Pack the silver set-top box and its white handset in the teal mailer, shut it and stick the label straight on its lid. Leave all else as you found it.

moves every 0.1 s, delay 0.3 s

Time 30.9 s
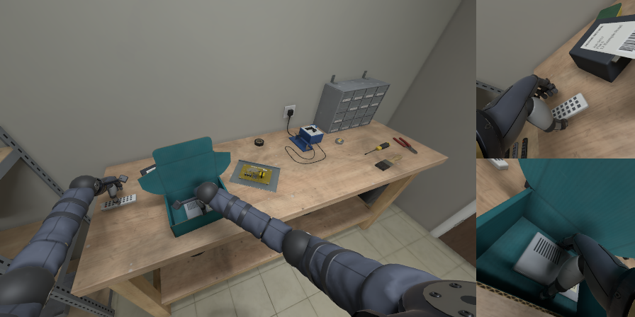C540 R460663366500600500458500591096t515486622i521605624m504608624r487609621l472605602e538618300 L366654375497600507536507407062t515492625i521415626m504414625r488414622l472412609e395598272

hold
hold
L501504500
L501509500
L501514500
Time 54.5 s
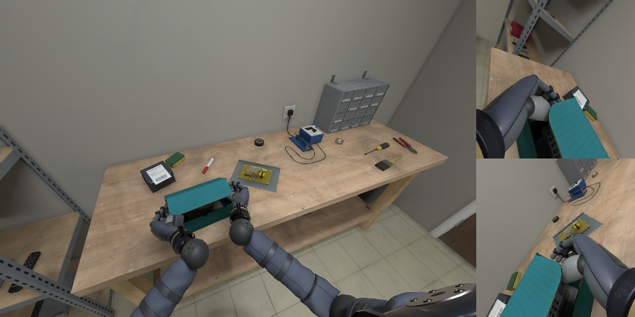C540 R489634366435526572575511565017t515531624i521563625m504564625r488564621l473565609e562634266 L436634343486525596598490517000t515462625i521448625m503448625r487448623l473450609e426633237

R525494492500497496500t500490500i500510500m500509500r500509500l500509500e533492498
R523492494499494493500t500483500i500517500m501515500r500516500l500516500
R516491493499491489500t500482500i500518500m501517500r500516500l500515501
R508490492499489486500i500511500r500512500 Lt502478491m501509495r502508496
R502490492498488485500
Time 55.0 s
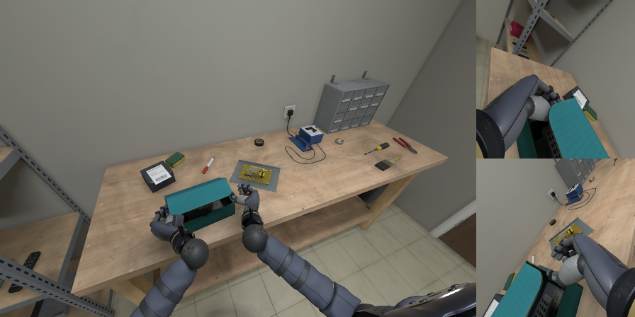C540 R498633361434528570574509566031t515524624i521570625m503570625r488570621l473572609e572632262 L436634343486525596598490517000t515462625i521448625m503448625r487448623l473450609e426633237

R500489493498487485500l500502499
R497489494498487486500
R494488495498488486500e515481527
R491487496498488485500e510482530
R489487497498487485500
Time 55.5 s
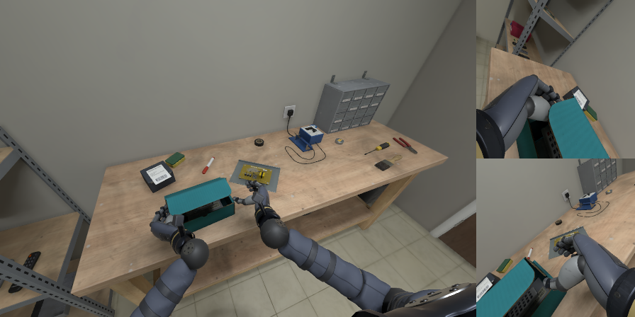C540 R503628356431546555560495580065t515506624i521587625m504587625r488588621l473587610e588624269 L436634343486525596598490517000t515462625i521449625m503448625r488448622l473450609e426633237

R487487497498487485500
R486487498498487485500
R484487499498487485500
R482488500498488485500
R479489500498488485500
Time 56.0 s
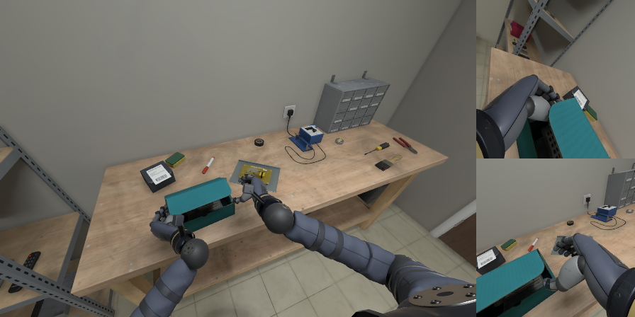C540 R498622353436567537537485592066t515506624i521587625m504587625r488588621l472590609e592615284 L436634343486525596598490518000t515462625i521449625m503448625r488448622l473450609e425633237

R478489501498487485500 Li499503499r501507496
R478490502498487485500
R477492501498488486500
R476494501498488486500e473484527
R475494502498488485500
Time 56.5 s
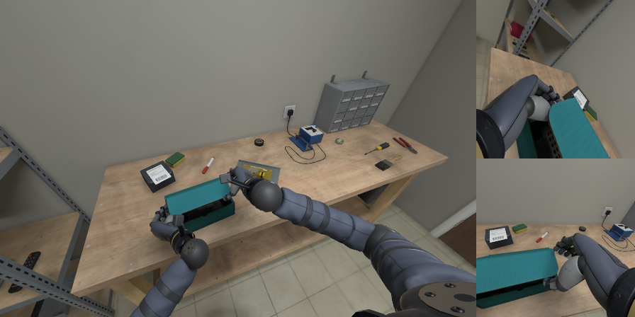C540 R487616352452586519507482598066t515506624i521587625m504587625r488588621l472590609e582607303 L436634343486525596598490518000t515462625i521448625m503448625r488448622l473450609e426633237

R475496503498488485500
R474498502498487485500
R474501502498487485500
R474503502498488486500
R476505501499489487500
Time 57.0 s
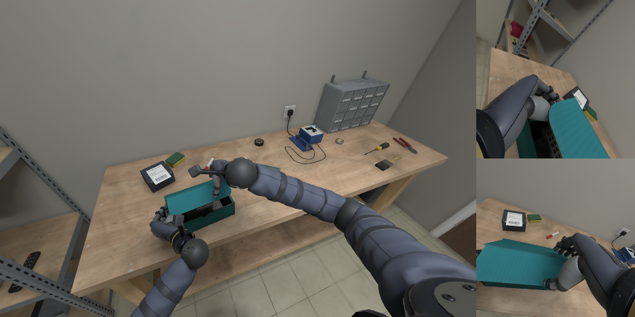C540 R475613353475597507480488597066t515506624i521587625m504587625r488588621l472590609e565599316 L436634343486525596598490518000t515462625i521448625m503448625r488449622l473450609e426633237

R480507501499491489500
R487510501499494493500
R493512501499497497500
R497510501500499499500
R499507501
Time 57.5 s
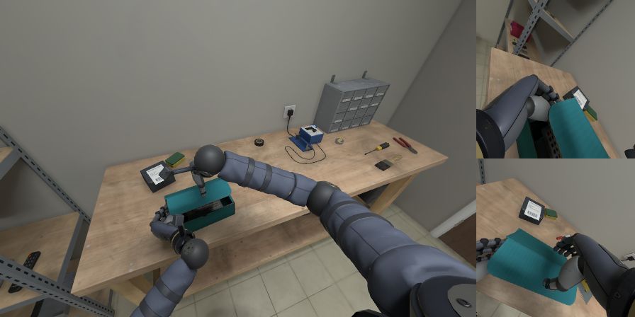C540 R465615353497600501460498592066t515506624i521587625m504587625r488588621l472590609e552594321 L436634343486525596598490518000t515462625i521448625m503448625r488449622l473450609e426633237

R500504501
hold
hold
hold
Lt501488496i500501499m501505497r500503498
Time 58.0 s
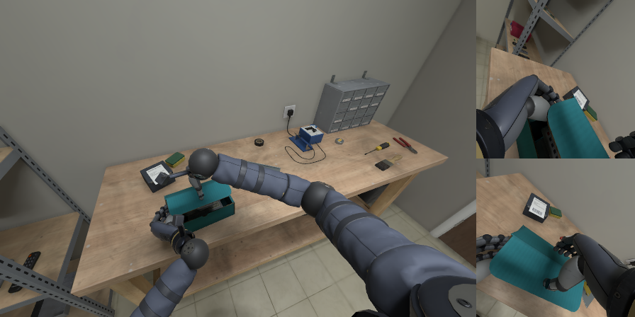C540 R463620354500600500457500590066t515506624i521587625m504587625r488588621l472590609e550594321 L436634343486525596598490517000t515462625i521448625m503448625r488449622l473450609e425633237

Lt500501500i500501500m500501500r500501500
Rt501501501 Lt500502500i500498500m500499500r500499500l500498500
Lt500502500i500497500m500497500r500497500l500497500
Lt500503500i500495500m500496500r500496500l500495500
Rt501502500 Lt500507500i500491501m500492500r500487501l499490500
Lt500508500m500491500r500492499l500488500
Lt500507499i500494501r500494499
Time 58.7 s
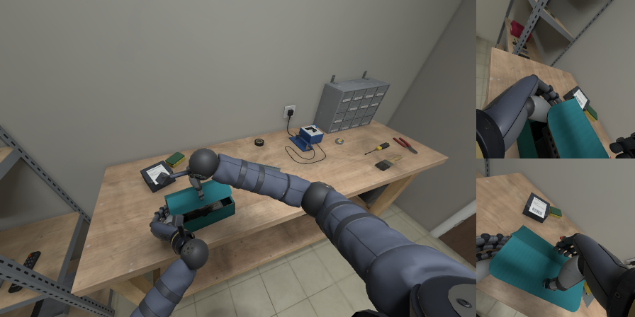C540 R463620354500600500457500590066t515506625i521587625m504587625r488588621l472590609e551595321 L436634343486526596598489517004t515465625i521445624m503445625r488445622l473447609e426633237

Rt501502500 Lm501497500l500495500
Lt500503499l500498500
Rt502502500 L501499499
L501499498t500501500
Rt503503500 L502500494
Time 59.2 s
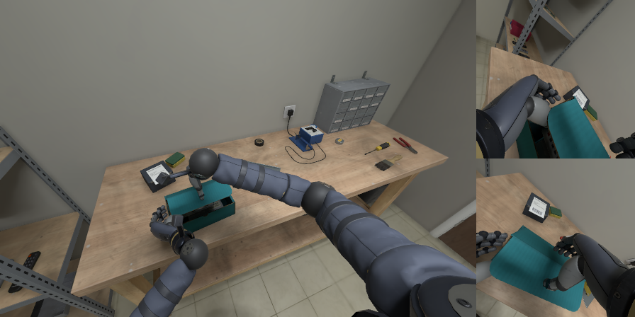C540 R463620354500600500457500590066t514506625i521587625m504587625r488588621l472590609e551594321 L436634343486526596598489517020t515472624i521437626m504436625r488436622l472435609e425633236

L503500488t501499501e498500494
L501499482t501504501i500494500m500494500r500494500l500494500e494501489
L495497477t500503501e490501483
L486495480498502500500t500506500i500491500m500491500r500491500l500491500
L477492489496505501500t500505500i500493500m500494500r500493500l500493500
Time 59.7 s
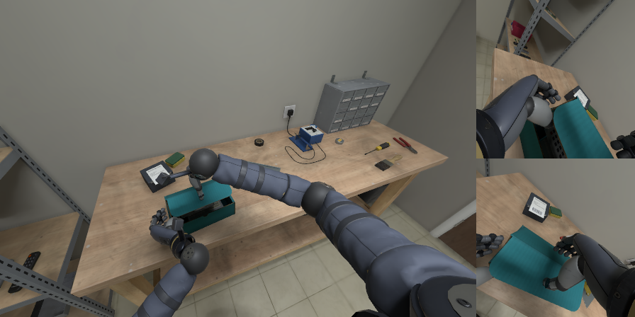C540 R463620354500600500457500590065t516507624i521587625m504587625r488588621l472590609e550595321 L437634338486526596598489517023t515474624i521436626m504435625r488435622l472433609e424634233

R500501500 L471491503493509501500
R500502499 L470491517490512501500t500502500
R500503499t500499500 L474493528489514501500e464483513
R500504499t500499500 L479496533489515501500e467481519
R500504500 L483499536489515501500e473482523
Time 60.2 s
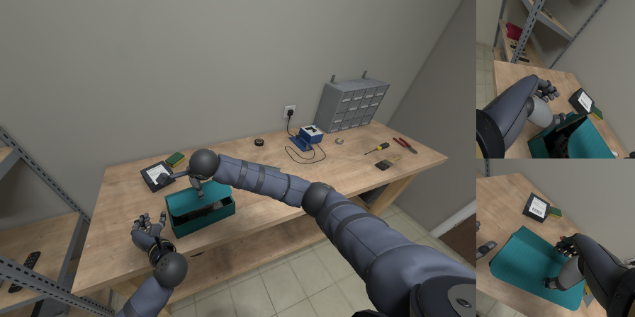C540 R463620354500600500457500590064t516508624i521587625m504587625r488588621l472590609e551595321 L426630336497535594599492506039t515480625i521426626m504426625r488425622l472423609e410630228

R501503499 L488502538488516501500e479482526
R501502499t499498500 L493505540488516501500e484482530
L498507541488515501500e489482533
Rt499497500 L502510541488515501500e494482535
L507512540488516501500e499482536
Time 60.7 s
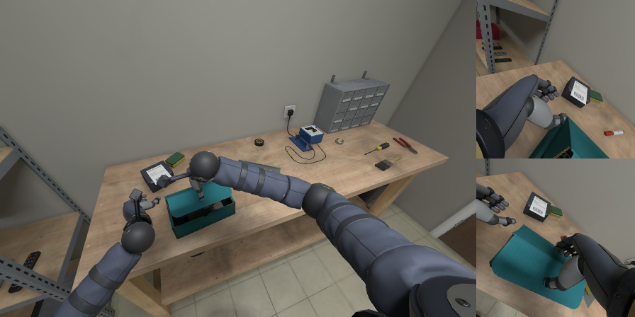C540 R463622353500600500457500590064t516508624i521587625m504587625r488588621l472590609e551595320 L419631355522554581597492479039t515480625i521426626m504426625r488425622l472423609e397621241

L512515539488516501500e504482537
Rt499497500 L516517537488515501500e509482539
L520518535488515501500
L524519531488515501500
L527519527489515502500
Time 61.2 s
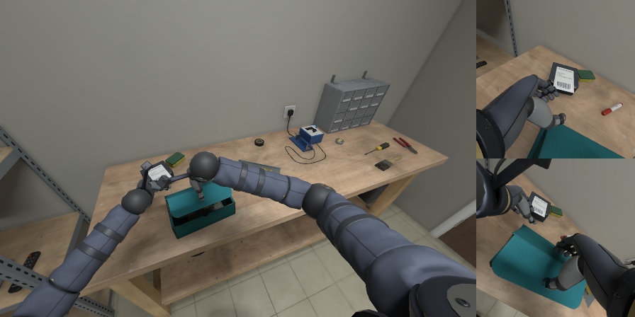C540 R463622353500600500457500591065t515507624i521587625m504587625r488588621l472590609e551595320 L424638376541570558588487454039t515480625i521426626m504426625r488425622l472423609e398611261

L529520522489515502500
L526517515491512501500
L519512509493508501500
L511507504496505501500
Rt499500500 L505502502
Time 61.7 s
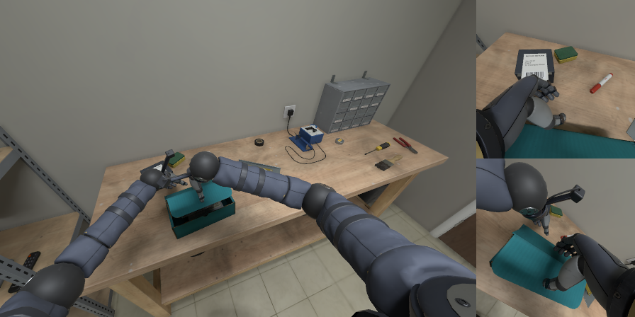C540 R463622353500600500457500591066t515505625i521587625m504587625r488588621l472590609e551595320 L438649388552580531573477436039t515480625i521426626m504426625r488425622l472423609e410602278

hold
hold
hold
R500502500 L501501499
R501504501501500500500t500499500r500499500 L502501498
R501508501503499501500t501504500i500497500m500499500 L504502497500499500500
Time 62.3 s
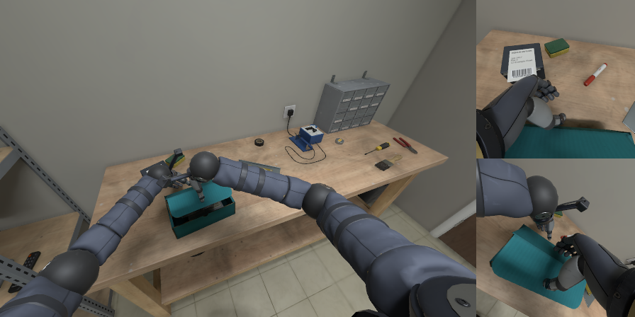C540 R463622353500600500457500591066t515506625i521587625m504587625r488588621l472590609e551595320 L441650389552581526571476434039t515480625i521426626m504426625r488425622l472423609e413601281

R501512501505499503500t501508500i500495500m500498500r500496500l500496501 L505503496
R502514500509500505500t500515499i500492500m500496500 L505503497
R502513499513500506500t501522498i499489499m500493499l500497500e516511491 L504502498
R502513498515500507500t500510500i499495500m500496500r500495500l500495500e517512490
R502513498515500508500t499504500m500497500r500493500l500493500
